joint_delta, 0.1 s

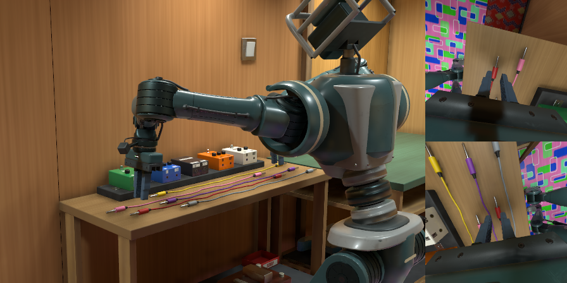R joints 114 47 -124 112 -84 74 -27, 424 -232 62, 1 -10 -100, -100 5 -1, 20. L joints 114 64 -126 106 -88 79 -52, 433 362 56, 0 11 -99, 100 -2 -1, 20. Torso joints 365. Base. Camera -709 1243 465, 69 -70 -18, -71 -70 1

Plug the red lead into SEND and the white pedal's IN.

R493498498501493494500500 L493500500501495494503500 B500500500
